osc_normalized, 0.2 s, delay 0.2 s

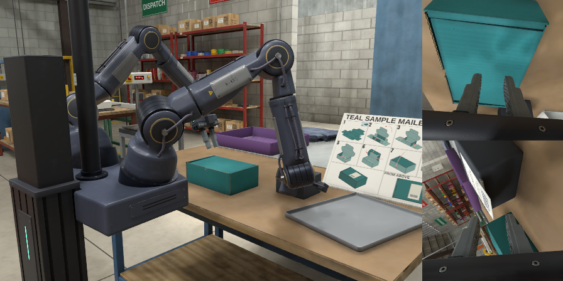R 475 -342 91, 75 58 -32, -42 4 -91, 33. L 522 30 147, -3 -42 -91, 100 -7 0, 28. Base. Camera -543 -928 443, 73 66 -19, 67 -74 -2

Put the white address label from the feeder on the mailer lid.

[0.082, 0.042, -0.025, 0.000, 0.000, 0.000, 0.39, -0.002, 0.000, 0.001, 0.000, 0.000, 0.000, 0.48, 0.000, 0.000, 0.000]
